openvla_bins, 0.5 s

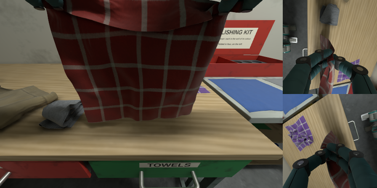R 113 -113 114, 10 66 75, -32 73 -60, 0, tips 0 -6 145, 12 2 146, -12 4 148. L -115 -120 118, -2 64 77, -6 -77 63, 0, tips 0 7 145, 12 -3 147, -12 -4 146. Base. Head 0 33. Camera 1055, 0 -84 -54

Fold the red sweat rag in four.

129 132 126 131 150 140 0 128 128 128 128 128 128 128 128 128 127 131 126 130 125 126 0 128 128 128 128 128 128 128 128 128 128 128 128 128 128
